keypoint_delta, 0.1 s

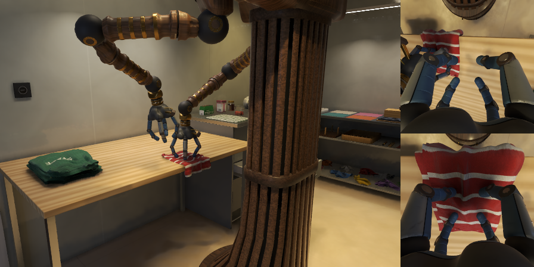R -87 500 1618, 0 100 0, -100 0 -2, 80, tips 0 -49 178, 49 1 178, 0 51 179, -50 1 179. L -184 346 1456, 17 97 17, 3 17 -99, 66, tips 0 43 179, 43 0 179, 0 -43 179, -43 0 179. Base. Camera 1319, 0 22 98, 100 0 0

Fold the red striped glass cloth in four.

R507504494504499499495500499t500499500i502500501m501500500r501499500 L500500500t500500500i500500500m500500500r500500500 B500500500
